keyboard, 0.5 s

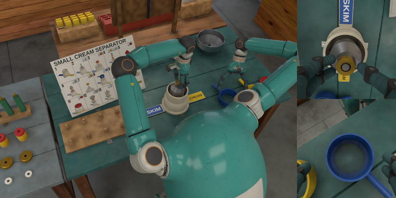R 457 1107 903, -8 86 -50, -99 0 16, 119, tips 0 -69 146, 12 67 147, -12 67 147. L 164 999 856, -3 100 2, -37 -3 93, 35, tips 0 26 146, 12 -26 147, -12 -25 147. Base. Camera 1174, 1 80 60, 100 -2 0

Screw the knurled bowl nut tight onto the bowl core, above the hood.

L> a1 f1 q56
